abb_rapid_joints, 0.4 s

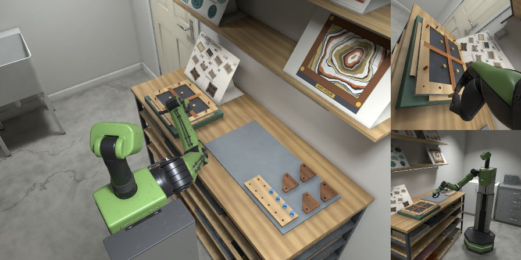R joints 36 33 77 -82 18, 598 -506 121, -9 -26 -96, 82 -57 7, 0, tips 17 36 106, 19 54 108, 6 45 63, -10 43 56. Torso joints 739. Base. Camera -575 94 1294, 63 -35 -70, -53 -85 -6
MoveAbsJ [35.7,33.5,77.3,-82.0,18.1], vmax, fine, tool0;
g_MoveTo 0.0;
Set_thumb [17.4,35.9,105.8];
Set_index [18.8,53.8,107.8];
Set_middle [6.3,44.9,62.8];
Set_ring [-9.9,42.6,56.0];
Set_torso [738.9];
Set_base [0.0,0.0,0.0];

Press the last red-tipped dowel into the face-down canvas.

MoveAbsJ [35.6,33.5,77.5,-82.1,18.2], vmax, fine, tool0;
Set_thumb [18.4,42.9,102.6];
Set_index [19.9,47.1,104.2];
Set_ring [-9.8,42.6,55.9];
Set_base [-0.2,0.0,0.1];
